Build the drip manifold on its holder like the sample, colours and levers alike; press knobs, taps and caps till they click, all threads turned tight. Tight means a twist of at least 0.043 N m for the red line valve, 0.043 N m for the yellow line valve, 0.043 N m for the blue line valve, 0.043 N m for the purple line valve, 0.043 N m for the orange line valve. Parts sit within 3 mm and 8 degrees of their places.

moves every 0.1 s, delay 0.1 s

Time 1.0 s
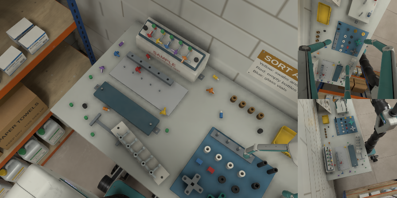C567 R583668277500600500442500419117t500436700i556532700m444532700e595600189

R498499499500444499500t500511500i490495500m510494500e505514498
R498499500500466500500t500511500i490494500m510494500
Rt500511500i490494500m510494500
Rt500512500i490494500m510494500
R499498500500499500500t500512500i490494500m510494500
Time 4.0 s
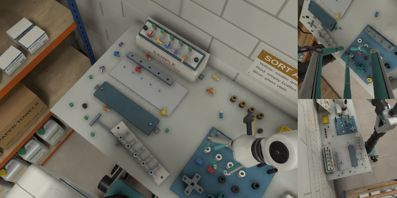C567 R548708296462591516586542470028t500479700i517510700m482510699e601665203

R427510532519449495500e503515564
R427508527519449494500e502507565
R430507521518449492500e501499566
R435507515517449491500e499492566
R441507509516450490500e497485564
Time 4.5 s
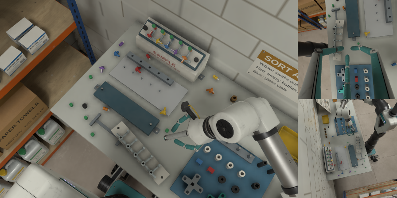C567 R518712306460591510583532545028t500479700i517510700m482510699e601668233

R448508504514451489500e495480562
R455510500513453488500e493475559
R463512497511455487500e492472555
R470513494510458487500e491469549
R478513492508461487500e489468544
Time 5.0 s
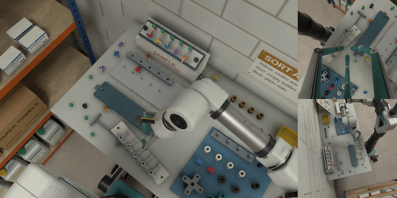C567 R500718305473596503533506594028t500479700i517510700m482510699e597658259

R485512492507464487500e489468538
R491512492506468488500e488470532
R495511493504472489500e488472528
R498510493503476490500e489475523
R500508494502480491500e492478518
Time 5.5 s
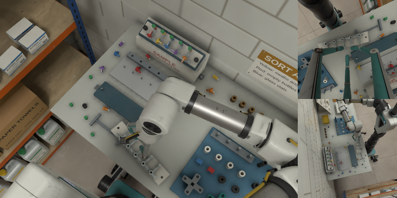C567 R499723302488599502491497600028t500479700i517510700m482510699e592646274

R501506495502484492500e493482514
R501504497501489494500e496487509
R500502498501493496500e497493505
hold
hold
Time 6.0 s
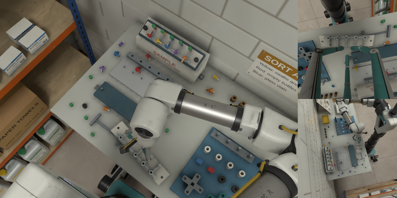C567 R500725302494600502478496597028t500479700i517510700m482510699e589641279

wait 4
R497499499
hold
hold
hold
R498515500499500500500
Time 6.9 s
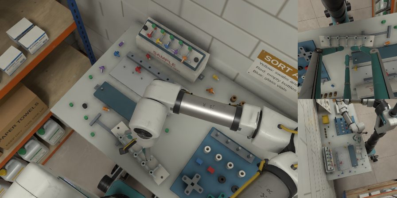C567 R500725301495600502478496597028t500479700i517510700m482510699e589641279

R498529500
R498529500
R499517500
hold
R499501499
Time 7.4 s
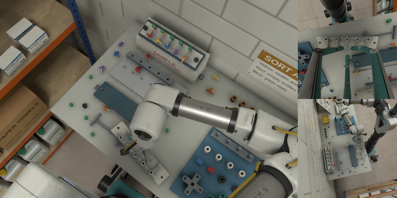C567 R500733301494600501477497597028t500479700i517510700m482510699e588646279

hold
hold
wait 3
R498507501
R499515502
R499521501501499500500
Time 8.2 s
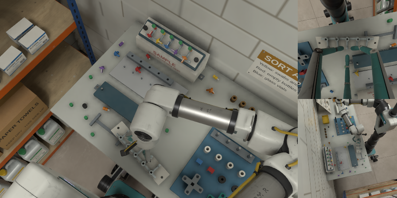C567 R500734301495600502478497597028t500479700i517510700m482510699e588648279

R499521501
R498519500
R498517500
R498512500
hold
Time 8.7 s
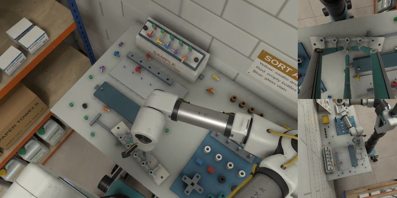C567 R500743302494600502477496597028t500479700i517510700m482510699e587652279

R499502499
hold
hold
hold
Rt500506500i495497500m505497500
Rt500511500i491495500m509495500
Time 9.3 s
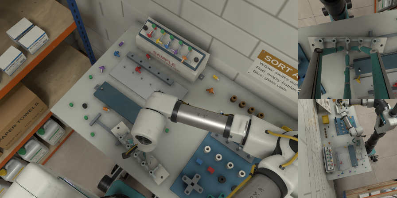C567 R500744302494600502477496597026t500481700i516509700m483510699e587653278

Rt500505498i494497498m505497498
Rt500514495i482490493m517490493
Rt500502500i498499500m502499500
Rt500507499i492495498m508496498
Rt500517494i479488490m521488491
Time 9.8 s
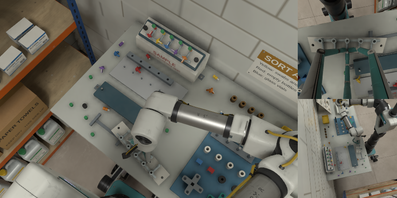C567 R500744302494600502477496597009t500489699i509505699m490506698e587653278

Rt500527487i467481480m533481481
Rt500524489i470483483m530482484
Rt500521491i472483485m528483485
Rt500521490i471483484m529482484
Rt500522490i471482484m530481484
hold
Rt500524489i469482482m532480482
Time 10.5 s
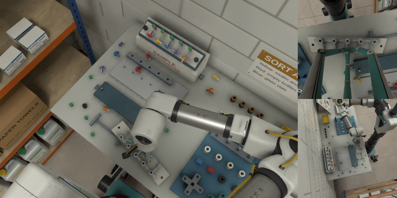C567 R500744302494600502477496597005t500491697i507504698m492505698e587653278

R498496500t500525489i467481481
R498485502m533480481
R496473508
R489472527499497499500
R482479548499494498500
R476487564499492497500
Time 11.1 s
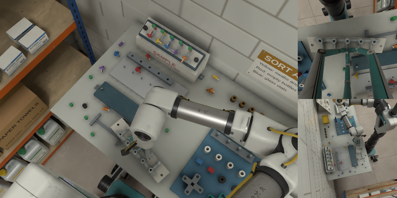C567 R498737306495600502475497597005t500491697i507504698m492505698e584648284

R474491571499492497500
R473492572499492497500
R474493571499492498500
R477497563500493498500
R482502551500494498500
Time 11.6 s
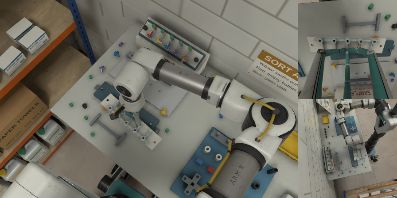C567 R488734335499600499464501593005t500491697i507505698m492505698e566647300

R488502532501496499500
R493501515
hold
hold
R499499500
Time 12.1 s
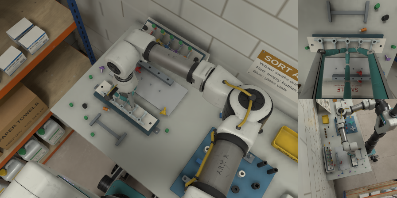C567 R484735346500600499460501592005t500491697i507505698m492505698e561647304

Ri467482481m533479480
hold
hold
hold
R498503500501498501500
R498506500502497502500
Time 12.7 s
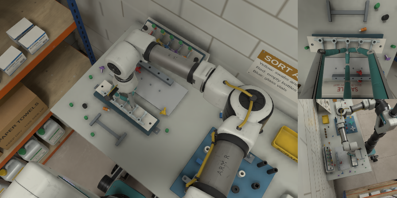C567 R484735346499600500459500591005t500491697i507505698m492505698e561647304

R498507500
R498505499
R498503499
R498502499
R499501499
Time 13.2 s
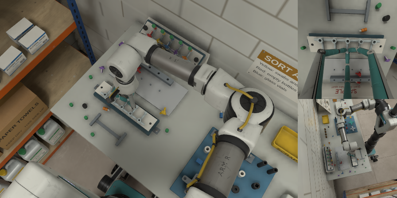C567 R484737346498600501457498590005t500491697i507505698m492505698e562649303

R500501500
hold
R500500501
R499500501
R498499500
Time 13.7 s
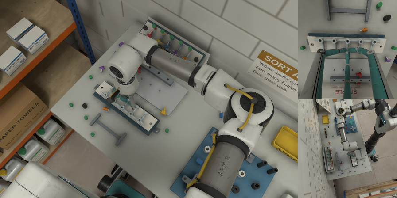C567 R484738346498600501457498590005t500491697i507505698m492505698e562649303

R497499499
R497499498
R498499499
hold
R499499500
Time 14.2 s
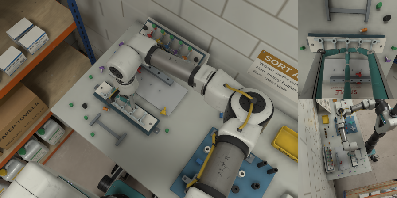C567 R484738346498600501457498590005t500491697i507505698m492505698e562649303

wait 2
R499499500499500500500t500524490m533478481
R498498499
R499498500499500499500
R499499500499500499500
R500499501
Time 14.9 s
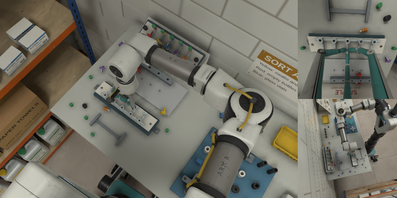C567 R484738346499600500457499590005t500491698i507504698m492505698e561649303

R500500502
R499500501
R497499500
R496499498
R497499497
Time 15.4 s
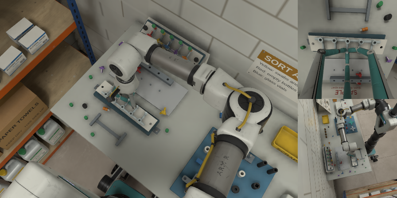C567 R484738346499600500457500590005t500491698i507504698m492505698e561649303

R498499498
R499499500
hold
hold
R499499500
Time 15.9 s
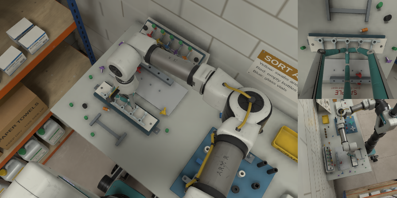C567 R484738346499600500457500590005t500491698i507504698m492505698e561649303

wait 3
R499501500500500499500
R499502500
R498504500
R498505500500500499500
R499505500
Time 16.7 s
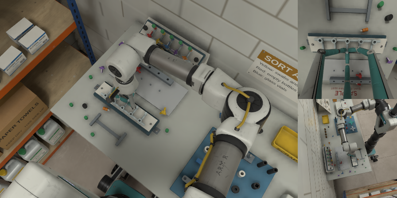C567 R484740346500600500457500590005t500491698i507504698m492505698e560650304

R499503500
R499501500
R499500500
hold
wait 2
Rt500518493i475487488m526483486
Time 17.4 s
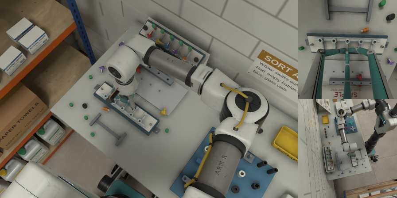C567 R484741346500600500457500590009t500489698i508505698m490505698e560650304

Rt500506498i491495497m509494496
Rt500499500i501500500m499500500
Rt500499500i501501500m499501500
Rt500499500i501501500m499501500
Rt500498500i501501500m499501500
Rt500497500i502502500m497501500
hold
Ri503502500m498501500
Rt500498501i504502501m498501501
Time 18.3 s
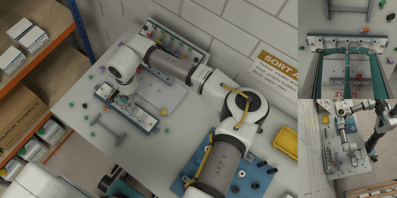C567 R484741346500600500457500590016t500485698i511507698m487507698e560650304

Rt500497501m498502501
Ri503501501m498502501
hold
Rt500499500m499501500
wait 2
R498488500
R496477500500502500500
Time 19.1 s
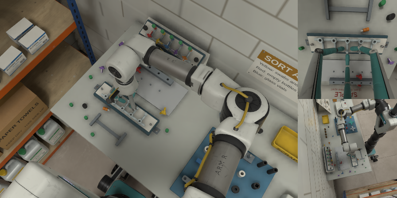C567 R484739347500600500457500590023t500482699i515509699m485509699e560650304

R485471499500509500500
R471473498500517499500
R455484497499526499500
R445495498499532499500
R439504497499536499500
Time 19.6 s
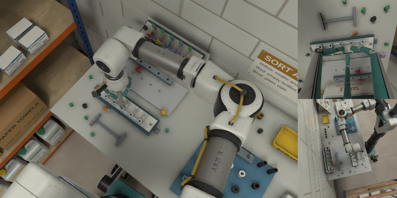C567 R472732346500600499481501598023t500482699i515509699m485509699e551647309

R438508497500537499500
R437509496500538499500
R439511496500537499500
R445516496500534499500
R454522497500528499500
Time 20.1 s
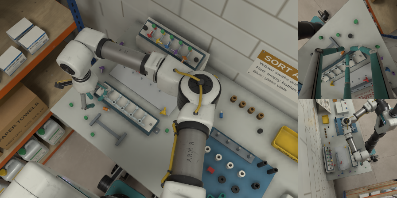C567 R448736344501600498533502594023t500482699i515509699m485509699e529652315

R469518498500519499500
hold
R495503499
hold
hold
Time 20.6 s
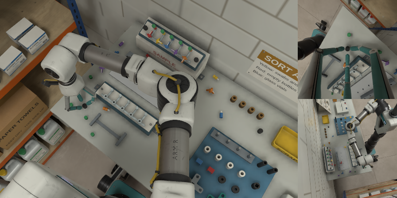C567 R440741344502600497549501587023t500482699i515509699m485509699e522655316

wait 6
R500499499
hold
hold
R500505499
R500510499501500500500
R500514499
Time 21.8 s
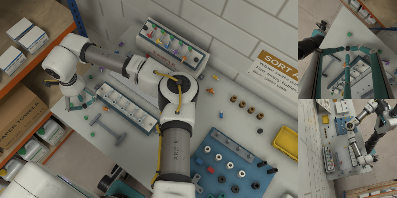C567 R440742344502600498548501588023t500482699i515509699m485509699e522655316

R500513499
R500509499
hold
hold
hold
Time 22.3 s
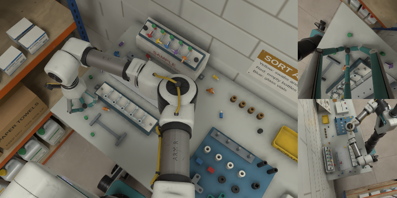C567 R441746344502600498548501587023t500482699i515509699m485509699e522657315

hold
Rt500504500i496498500m503498500
hold
Rt500504500i496498500m503498500
Rt500501500i498498499
Rt500505498i492495497m507496498
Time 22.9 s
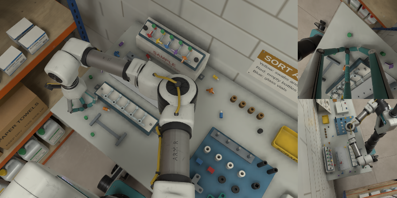C567 R441746344502600498548501588016t500486699i512507699m487508699e522657315

Rt500508497i489493495m510494496
Ri490494496
Rm510494496
hold
hold
R504486504502504499500
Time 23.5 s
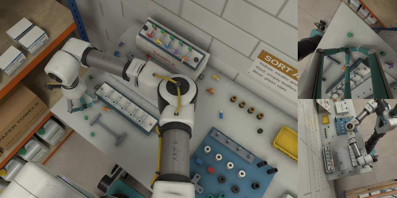C567 R441746344502600498548501587013t500487699i511506699m488507699e522657315

R511474511503509497500
R523468524507518493500
R533471533510525490500
R535483536511526489500
R531494531510523491500
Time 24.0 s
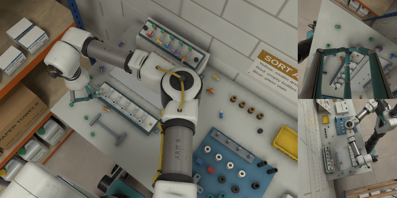C567 R452736356513599507570486570013t500487699i511506699m488507699e524648317

R520500520507515494500
hold
hold
hold
hold
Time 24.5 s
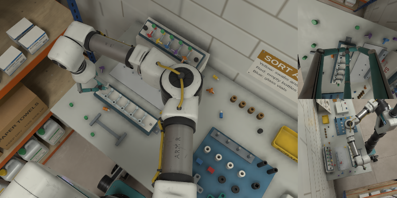C567 R456736360518598511576480562013t500487699i511506699m488507699e523647317

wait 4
R501502499503500502500
R502504498505499504500
R502505498i491495497m509493496
R501504499
R500502500501500501500
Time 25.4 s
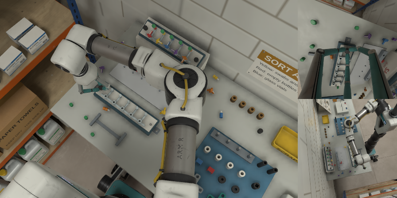C567 R456738360514598515576480562013t500487699i510506699m488507699e527647317

R500501501
R500500501
R501500501499500501500
R501500502495500503500
R502501503490500506500
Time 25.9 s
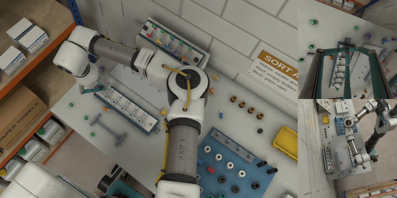C567 R457738360512598514576482562013t500487699i510506699m488506699e528648316

R502502504487500508500
R503503504486500509500
R502503502490500507500
hold
hold
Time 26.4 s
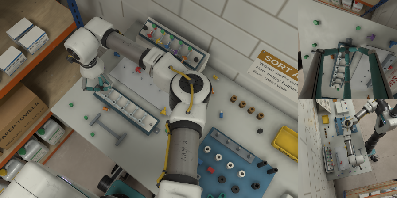C567 R457740361503600498577499564013t500487699i510506699m488506699e529653315

hold
R499499499
hold
hold
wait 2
Rt500512496i487492495m516491494
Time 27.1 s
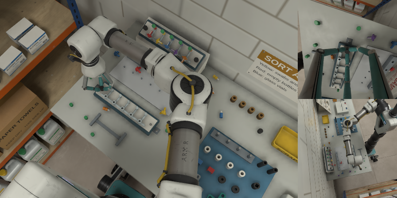C567 R457740361502600497577500564013t500487699i510506699m488506699e529653315

Rt500515495i483490493m519490492
R499502499m519489492
R499505500
R499507500m518488492
R500509500t500515495i481488492m520487491
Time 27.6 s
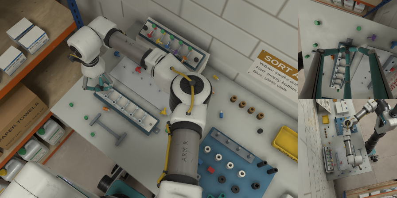C567 R457740361502600497577500564012t500488698i510506699m489507698e529653315

R500511500t500517494i479487491m523485490
R500512500t500519493i477486490m525484488
Ri476487490m526484488
Rt500520492i475486488m526485488
Rt500521492i473485487m528484487
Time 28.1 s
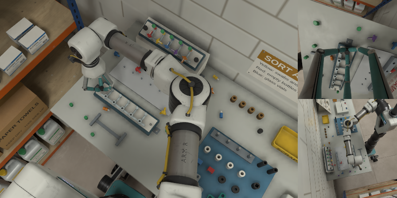C567 R457741361502600498577500564011t500489697i509505697m488507698e529654315

hold
Rt500523491i471483486m530483485
Ri470483485m531482485
R500507499
R501504499
R501500499
R500497499
R500495499
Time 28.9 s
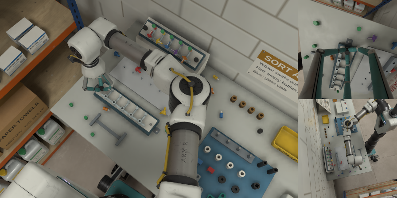C567 R457741361502600497577500564011t500489698i509505698m489507698e529654315

hold
hold
Rt500523491i471484485m529482485
hold
Rt500522491i472484486m528483486
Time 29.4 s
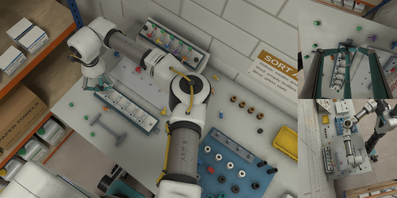C567 R457741361503600497577500564011t500488698i509505698m489507698e529654315

hold
hold
R500495499
R500494499
R500493499
Ri473484486
Rt500521492
Rm527482486
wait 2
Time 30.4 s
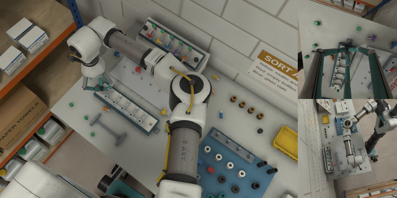C567 R457740361502600497577500564012t500488698i509505698m488507699e529653315

Rt500521492i474485487m526483487
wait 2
Rt500510497i487492495m513492495
Rt500500499i500499500m501500500
Rt500499500i501500500m499500500
Rt500499500i501501500m499501500
Rt500499500i501501499m499501499
Rt500498499i502501499m498501499
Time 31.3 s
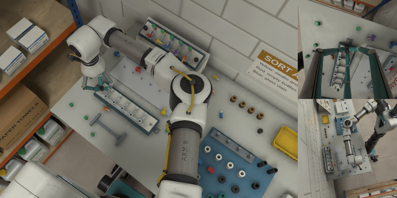C567 R457739361502600497577500564017t500485699i512506699m486509699e529653315

R500500499t500493500i507504500m495503500
Ri507504501
Rt500495501i506504501m496502501
hold
Rt500499501
hold
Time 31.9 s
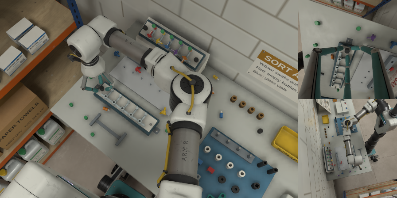C567 R457739361502600497577500564032t500477700i519511699m481511700e529653315

hold
R500484499t500501500i499499500m502499500
R504470498t500506498i493496498m507496498
R523470493t500502500i499499500m501499500
R545481487500501500500t500503499i497498499m503498499
R564493482t500498501i502502501m497501501
